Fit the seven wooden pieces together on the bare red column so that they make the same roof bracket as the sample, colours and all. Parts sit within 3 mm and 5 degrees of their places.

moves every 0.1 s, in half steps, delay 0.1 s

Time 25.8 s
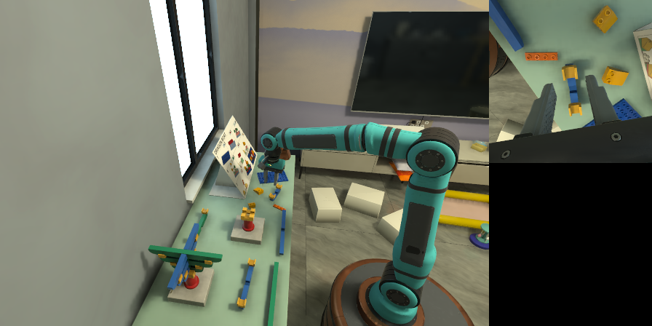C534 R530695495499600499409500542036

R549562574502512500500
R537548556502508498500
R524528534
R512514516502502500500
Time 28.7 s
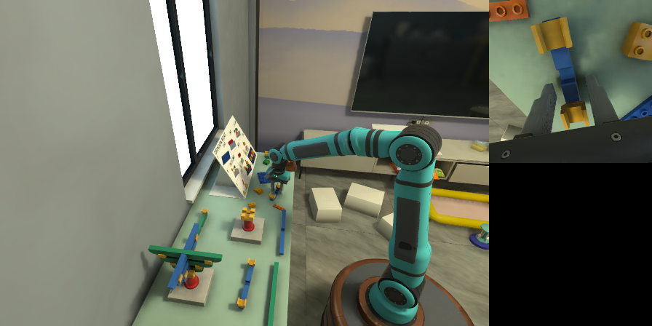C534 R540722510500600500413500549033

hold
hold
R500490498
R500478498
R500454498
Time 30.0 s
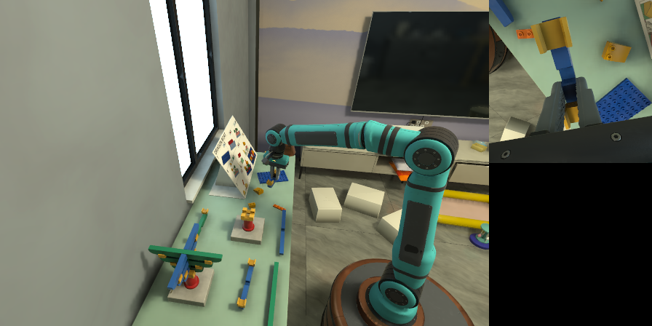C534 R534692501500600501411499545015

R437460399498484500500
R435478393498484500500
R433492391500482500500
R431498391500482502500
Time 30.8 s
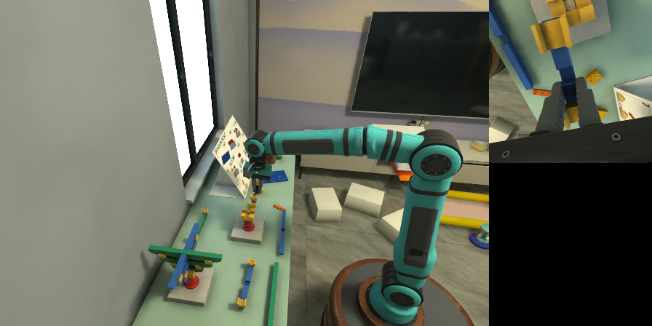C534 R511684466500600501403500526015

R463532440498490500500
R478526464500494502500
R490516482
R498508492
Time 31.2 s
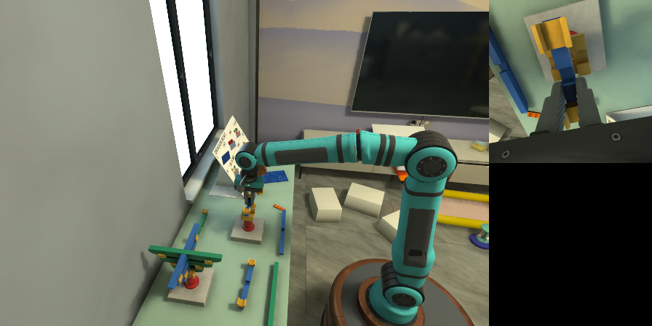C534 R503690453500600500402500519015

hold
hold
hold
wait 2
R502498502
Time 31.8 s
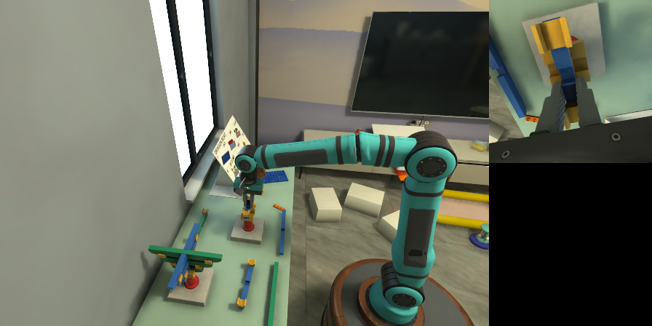C534 R503691453500600501402500519015

hold
hold
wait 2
R502502500
R502506500
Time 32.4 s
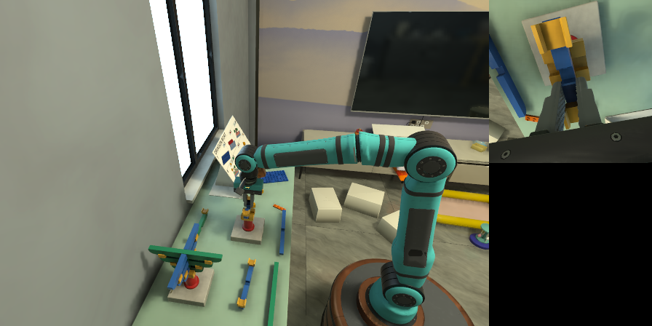C534 R503691453500600501402500519015

R502508500498500500500
R502508500
R502508500
R502508498
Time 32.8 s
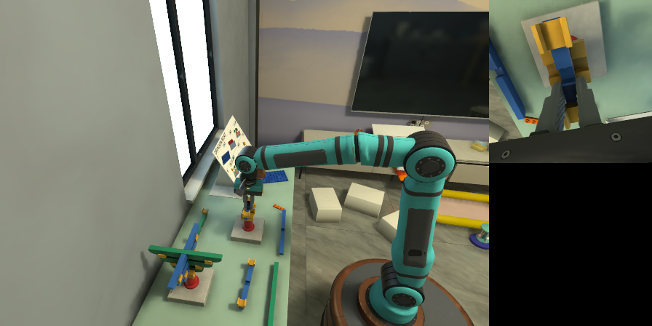C534 R503693453500600500402500519015

R502508498
R502508498
R502508500
hold
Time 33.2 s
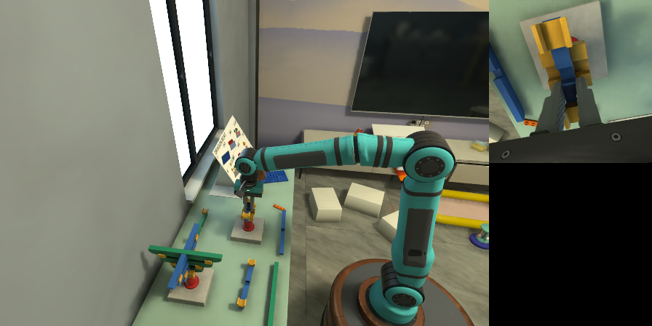C534 R503695453500600500402500519015

R502502500
hold
hold
R502500500500500500512
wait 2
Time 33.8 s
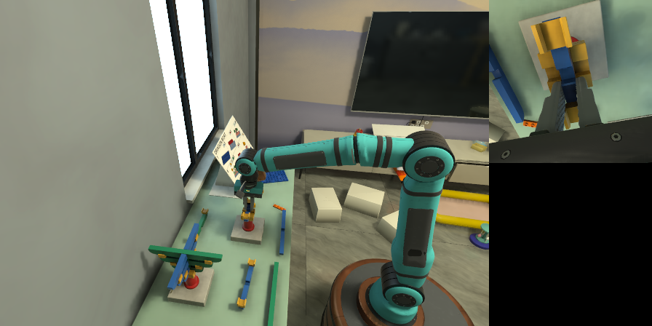C534 R503696453500600500402500519021

hold
R502488498
R502476498
R502452500
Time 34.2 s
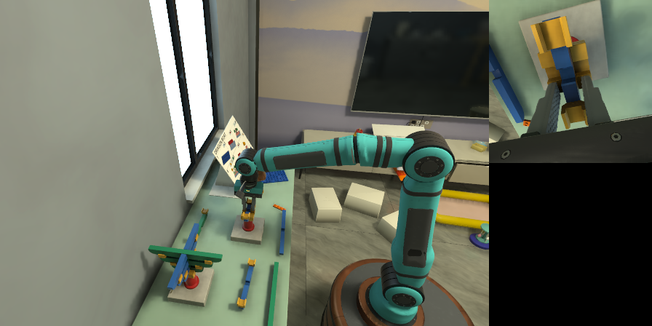C534 R503695453500600500402500519027

R502426504500502500500
R506416518500508500500
R516430542500514500500
R525454572500522500500
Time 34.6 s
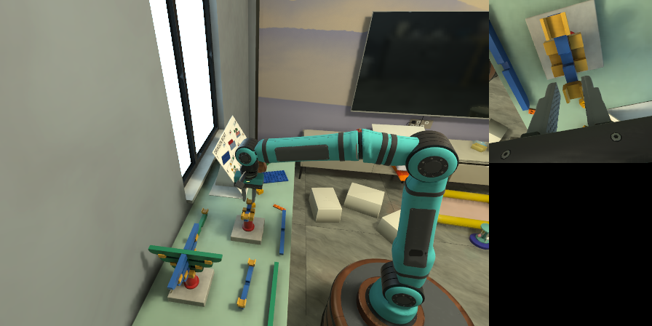C534 R503683455500600500402500521027

R533476600500532500500
R539490618500538498509
R543496626502542498500
R545498630502542500500
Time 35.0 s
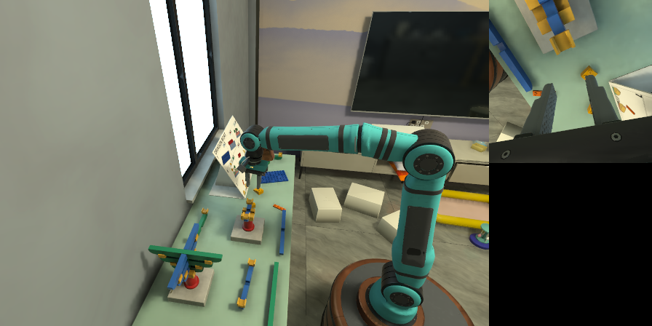C534 R509679472500600499408500540036

R545498630502542500500
R545498630502542500500
R543498630502542500500
R543498630502542500500
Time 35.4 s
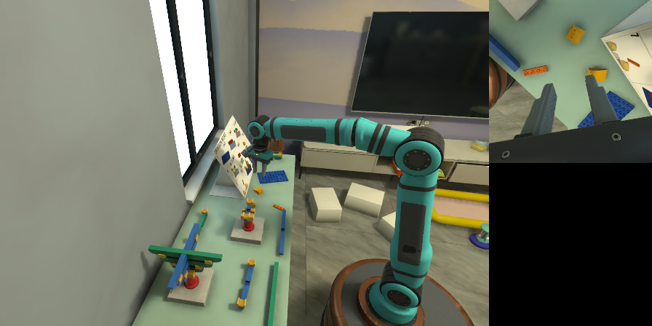C534 R516679495500600500421500562036

R545498630500540500500
R543498630500540498500
R545498628502542498500
R543498628502542500500
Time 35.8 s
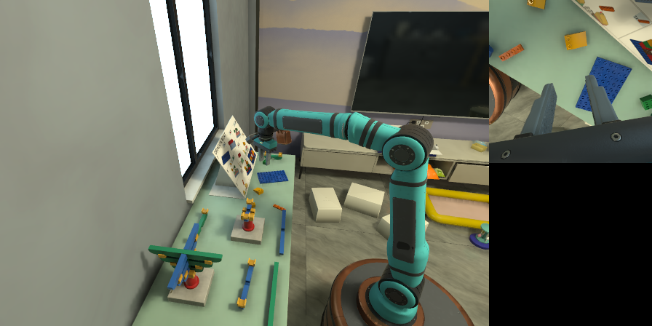C534 R524679519500600499439501579036

R543496628502542500500
R543498628502542500500
R543500628502542500500
R543510626502540500500
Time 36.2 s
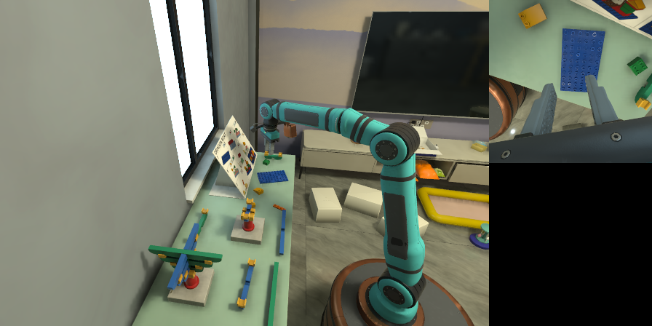C534 R532679544500600500465500593036

R543524624502540500500
R539544618500538498500
R537562610500536498500
R535574604500534500500
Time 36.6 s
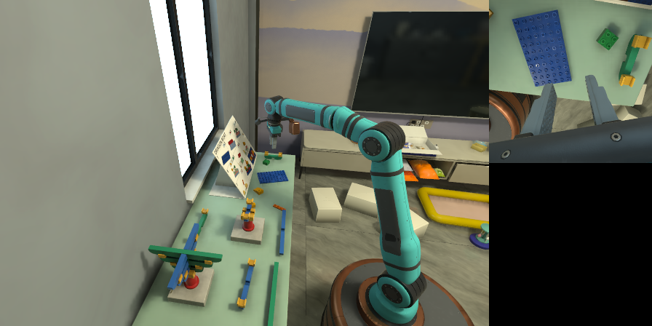C534 R539686566500600499487501599036

R535578602502532500500
R535580600502532500500
R535578598502532500500
R531568586502528500500
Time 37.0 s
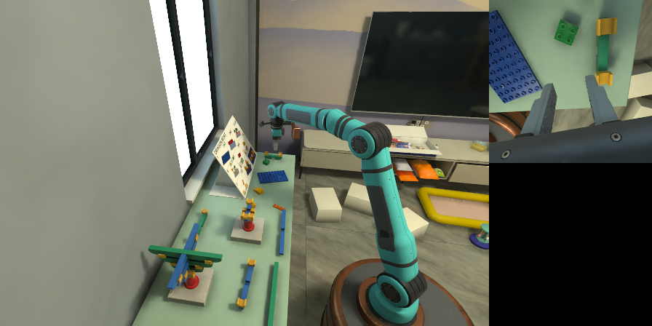C534 R544701584500600499507501600036

R525550566502522500500
R514530540502514500500
R508512520
hold
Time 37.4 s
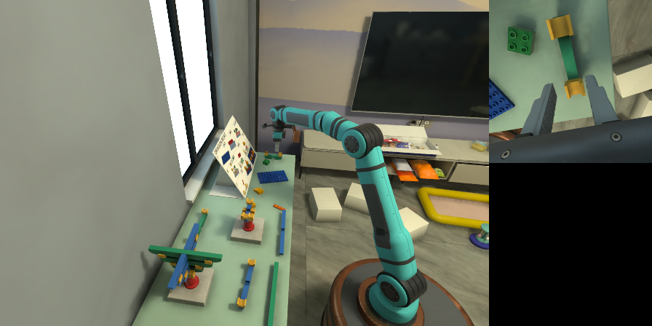C534 R548708593500600500518500598036

hold
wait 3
R500496496
hold
hold
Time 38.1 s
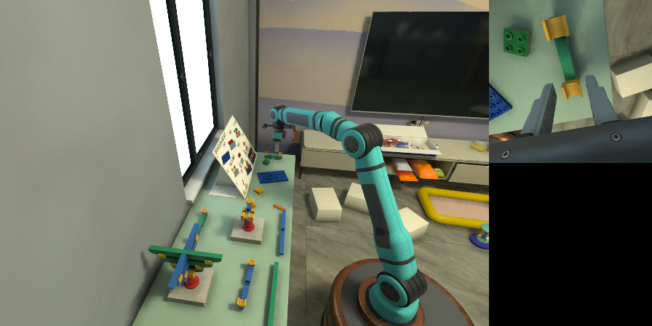C534 R548708593500600500518500598036

R500496496
hold
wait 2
R502512496
R502528496
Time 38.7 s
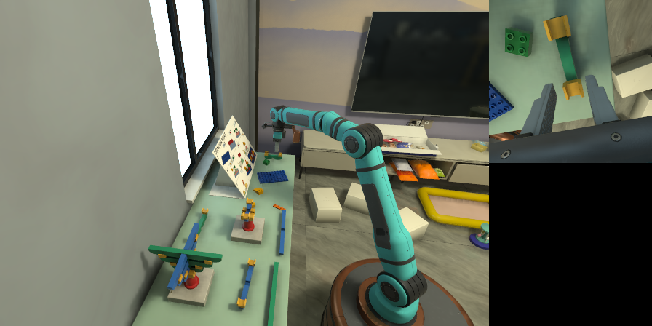C534 R547708593500600500518500598036

R500544496
R500550498
R500548498
R502538498
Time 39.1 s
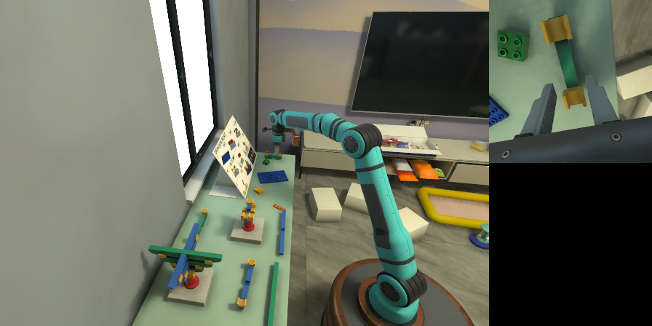C534 R547715593500600500518500598036

R502524498
R502512498
R500504498
hold
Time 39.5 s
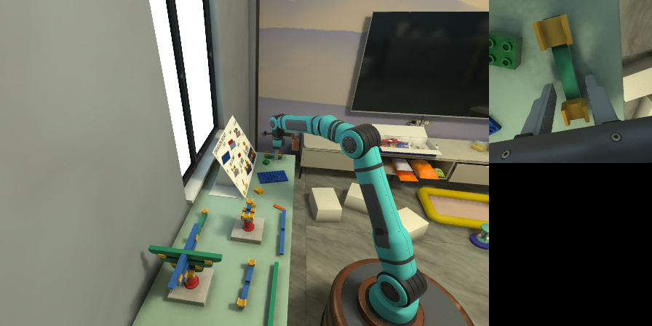C534 R547721593500600500518500598036

hold
R502496498
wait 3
R500496498500500500472
hold
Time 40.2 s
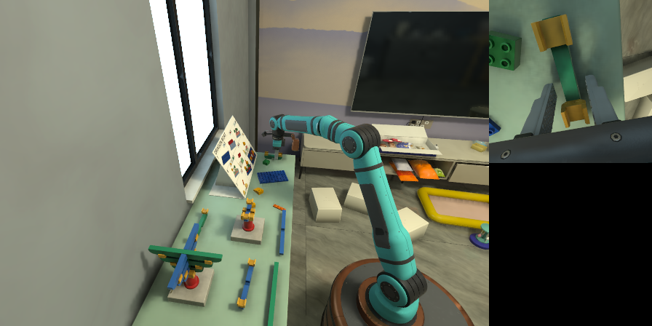C534 R547722593500600500518500598033

hold
hold
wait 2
R502488498
R502474498
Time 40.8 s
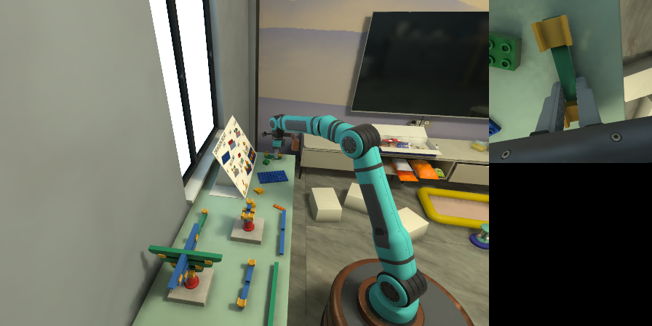C534 R547722593500600500518500598015

R502446496
R500414496
R498388488500494500500
R494374476500486500500
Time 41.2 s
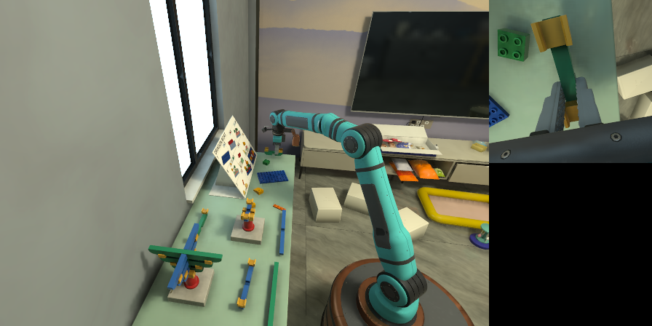C534 R547709592500600500517500599015

R488372460500476500500
R481374444500468500500
R479382434500462500500
R477392428500456500500
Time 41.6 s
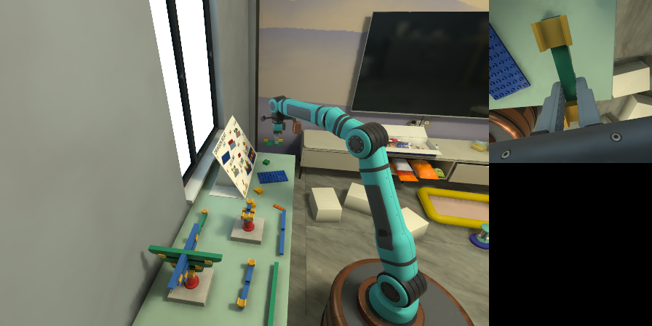C534 R544687584500600500500500600015

R475414424500454500500
R475444424500454500500
R475472422498454500500
R473488422500452500500
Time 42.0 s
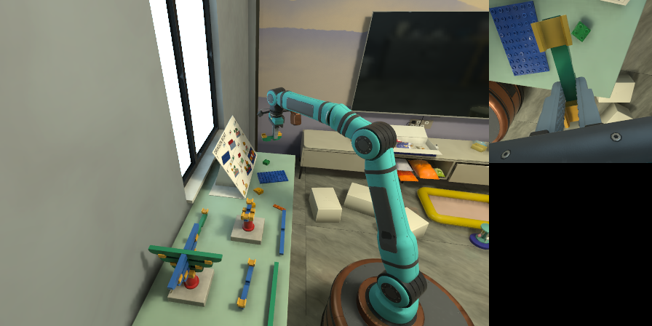C534 R540676571500600500472500596015

R475494422500452500500
R473496422500452500500
R475496422500454500500
R473496422500454502500
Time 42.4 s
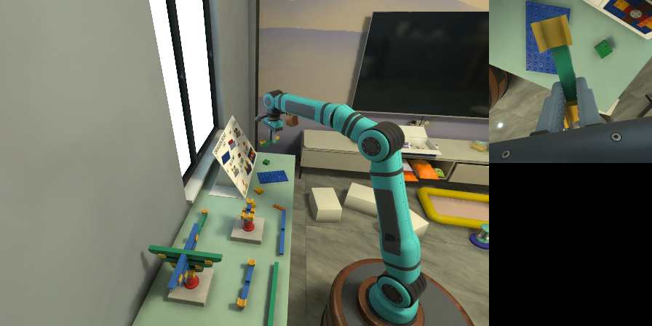C534 R536676560500600500448500585015

R475496422500454502500
R475496422500452500500
R475496422500452500500
R473498422498452500500
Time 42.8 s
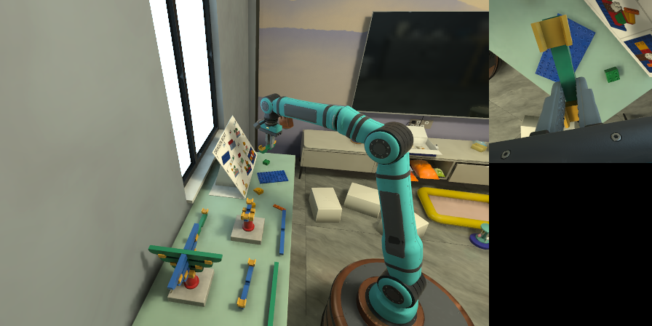C534 R530676544500600501423500564015

R475496422498454500500
R473498422500454500500
R475496422500454500500
R475496422500452502500
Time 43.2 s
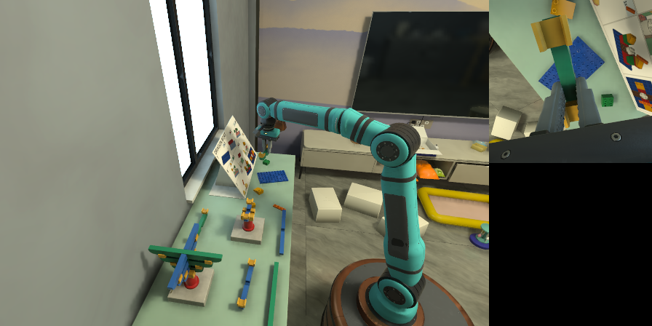C534 R526676533500600500410500543015

R475496424500452502500
R473496422500452502500
R475496422500454500500
R475498422500454500500
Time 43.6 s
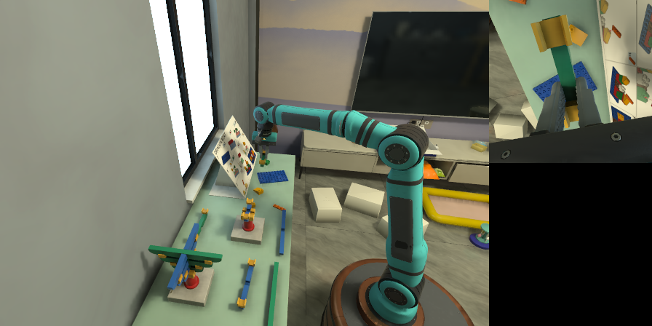C534 R521676518500600501401500511015

R475496422500454500500
R475496422498454500500
R473498422498452500500
R473498424498452500500
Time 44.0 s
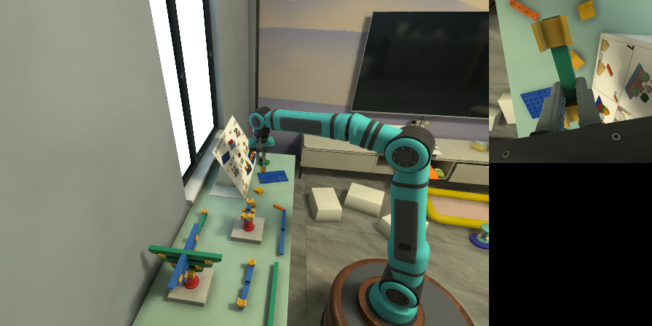C534 R516676505500600500402500482015

R475498422500452500500
R475496422500454502500
R475496422500454502500
R473496422500454500500
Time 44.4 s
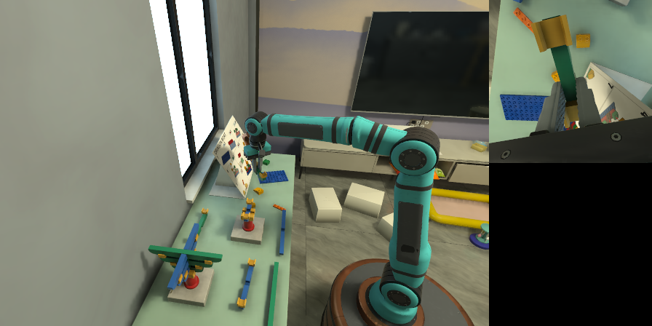C534 R512676493500600500409500458015

R473498422500454500500
R475498422500454500500
R475496422498452500500
R475496424498452500500
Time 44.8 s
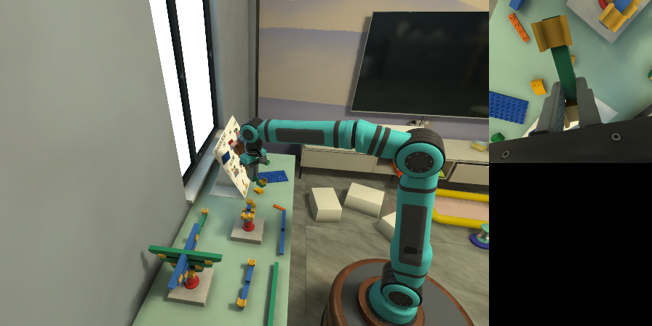C534 R507676478500600501428501431015

R475498424498452500500
R475498424500454502500
R475502424500454502500
R475508424500454500500
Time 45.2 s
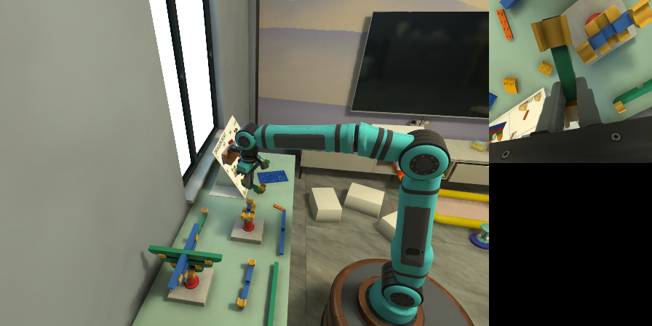C534 R503676466500600501448501415015

R475524426498454500500
R477544430498458500500
R481552442498464500500
R488546458500476500500
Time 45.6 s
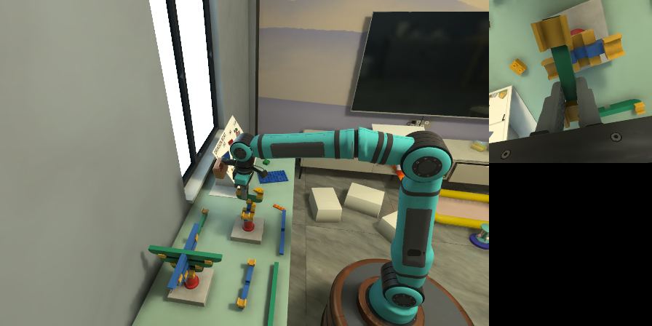C534 R498683452500600500475501403015

R494532476500486500500
R498518488
R500508496
hold
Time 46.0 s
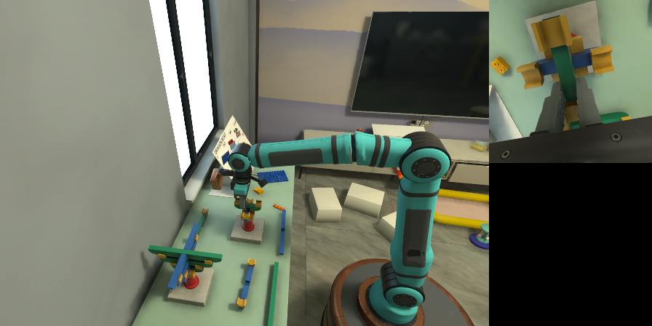C534 R497687449500600501481501402015

hold
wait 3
R504498502
hold
hold
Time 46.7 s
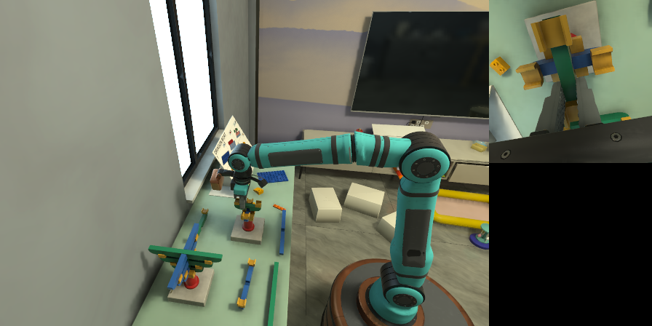C534 R497688450500600500481500402015

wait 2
R502502500
R502506502
R502510502
R502512500
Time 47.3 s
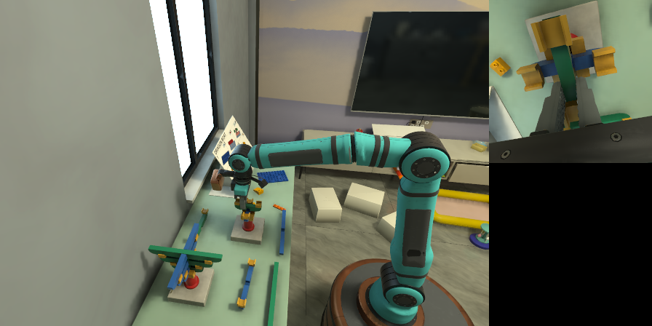C534 R497689450500600500481501402015

R502512498
R502512498
R502510500
R502510500
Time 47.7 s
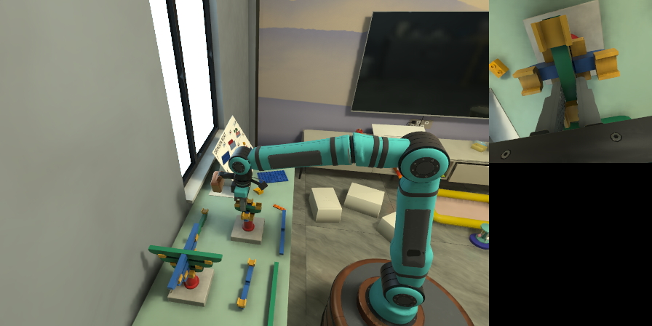C534 R497691450500600500481501402015

R502510500
R502512500
R502512500
R502510500
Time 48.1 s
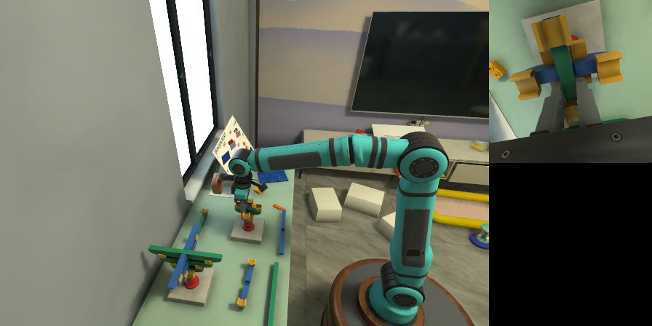C534 R497694450500600500481500402015

R502508500
hold
R502502498
hold
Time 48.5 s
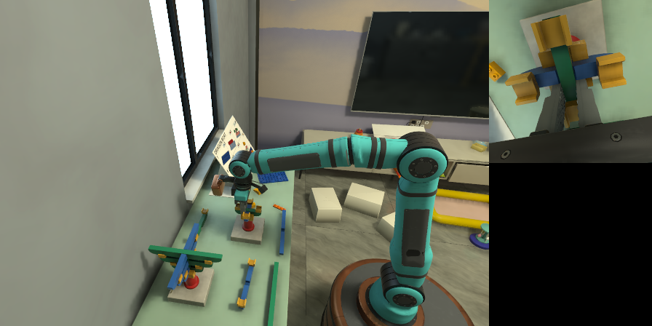C534 R497695450500600500481500402015

hold
R502498500500500500512
hold
hold
hold
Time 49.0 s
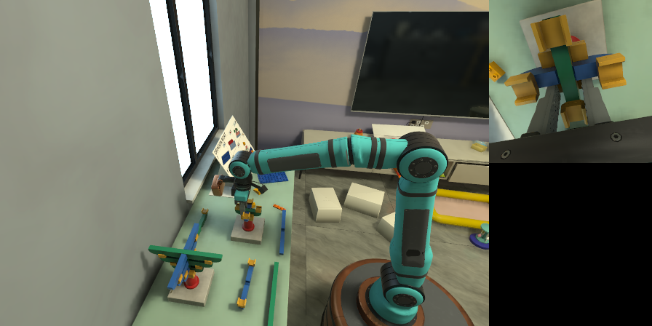C534 R497695450500600500481501402027

R500490500
R500476500
R502452498
R502424496
R502416490500506500500
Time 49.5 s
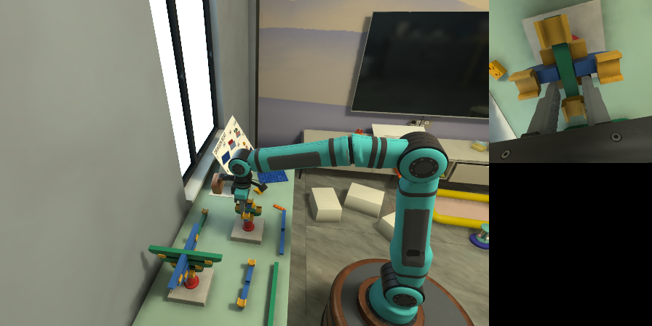C534 R497692450500600500481501402027

R502432480500514500500
R504458468500526500500
R506478456500536500500
R505490446500542500509
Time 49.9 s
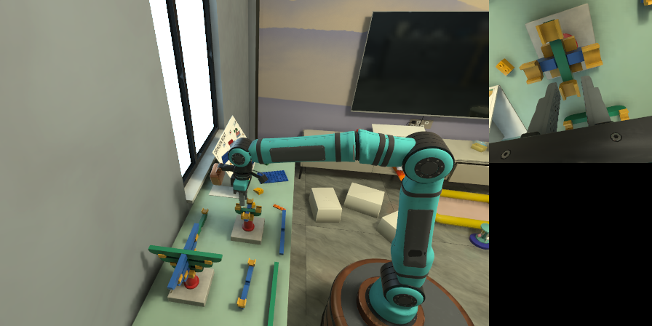C534 R497680447500600500474501403027

R505496440500544500500
R505498440500546502500
R505498440500546502500
R505498440498546500500
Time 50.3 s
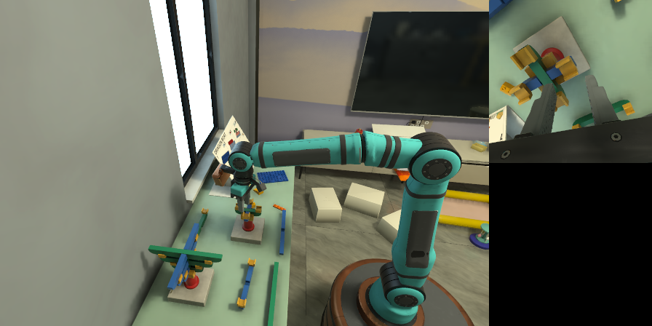C534 R498679437500600501449501414036

R505498440498546500500
R505498440500546500500
R505498440500546500500
R505498440500546500500
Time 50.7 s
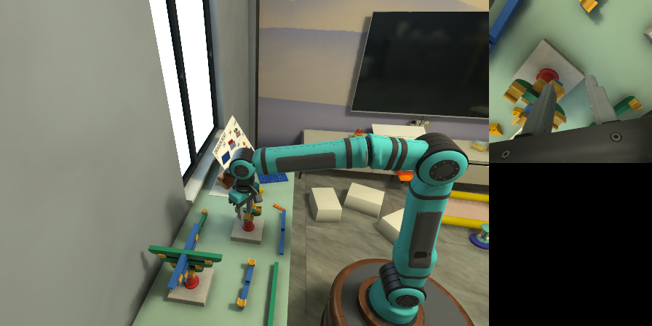C534 R499679425500600500425500434036

R505498440500546500500
R507498440500546500500
R507498440498544500500
R505498442498544500500
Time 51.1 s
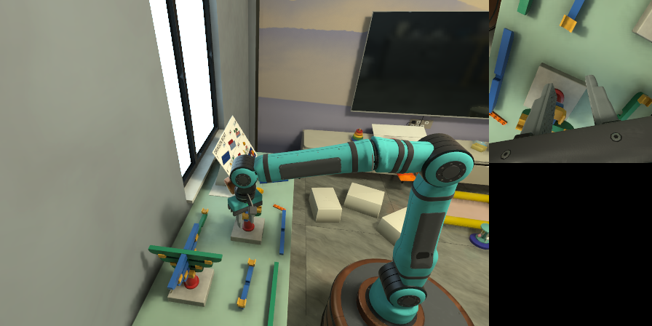C534 R499679416500600501411501455036

R505498442498546500500
R505502442500546500500
R505508440500546500500
R505524440500546500500
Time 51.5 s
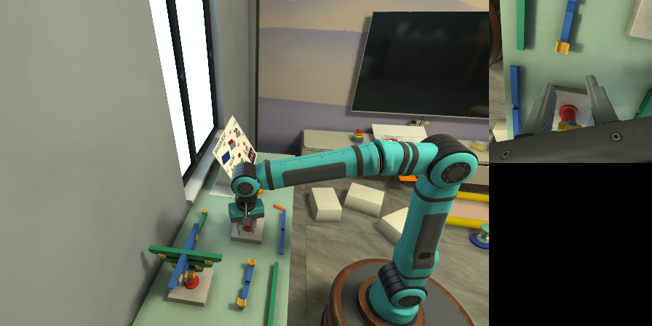C534 R500680404500600500401500485036

R505548440500546500500
R505572444500542500500
R506592452498538500500
R506598464498528500500
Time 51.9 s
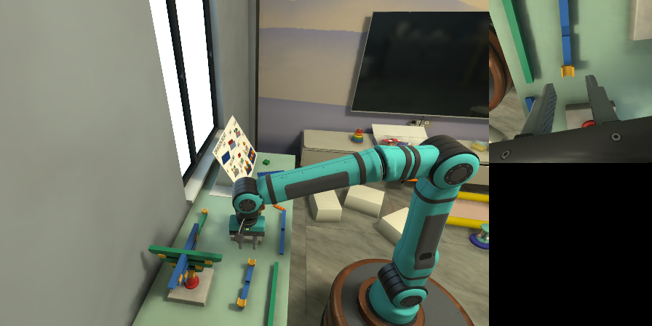C534 R501687395500600501400500510036

R504594478498518502500
R504576488500510502500
R504554494
R502532498
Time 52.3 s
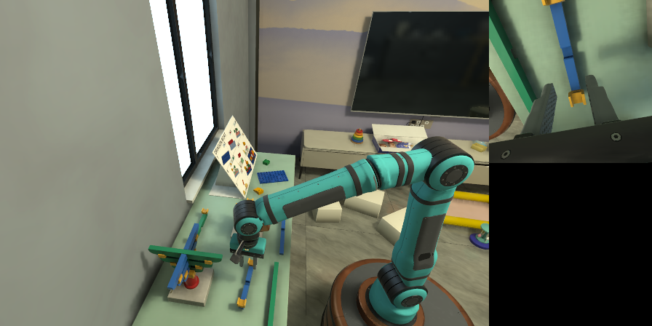C534 R501705390500600500403500524036

R502514500
hold
hold
hold
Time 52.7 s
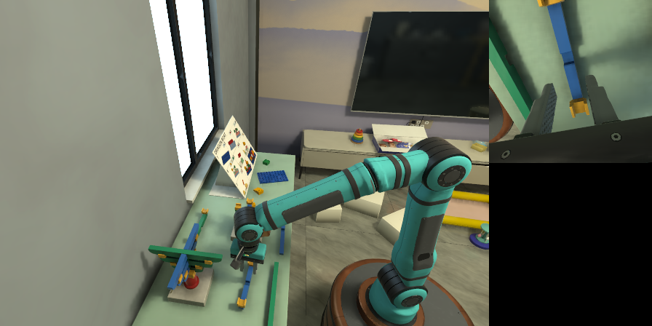C534 R501708389500600500403500524036

R500514502
R500530502
R500548502
R502554502
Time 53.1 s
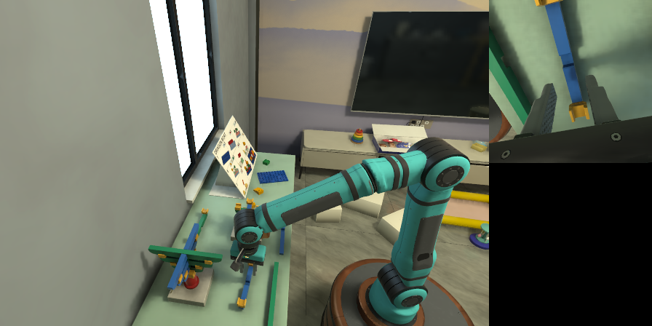C534 R501712390500600500403500524036

R502548502
R504540502
R502528500
R502516500
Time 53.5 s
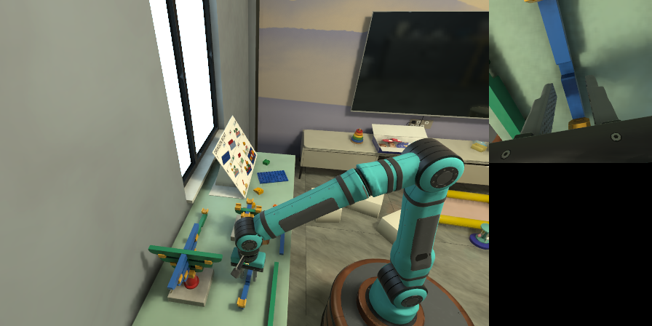C534 R501721390500600500403500524036

hold
hold
hold
R502498502500500500472
hold
